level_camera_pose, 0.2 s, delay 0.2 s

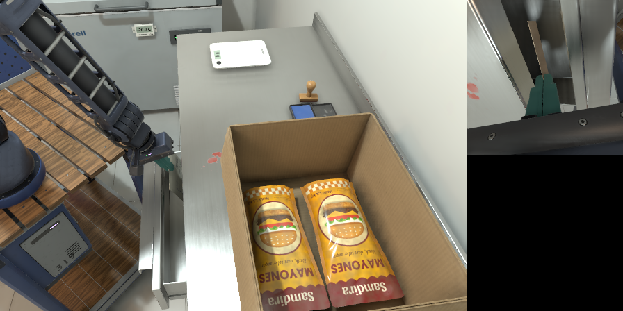R -183 750 600, 34 93 13, -93 35 -9, 0. Camera 1635, 0 76 65, 100 0 0
R454687400534593513407535491000

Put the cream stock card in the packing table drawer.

R457703406537593506408537488000
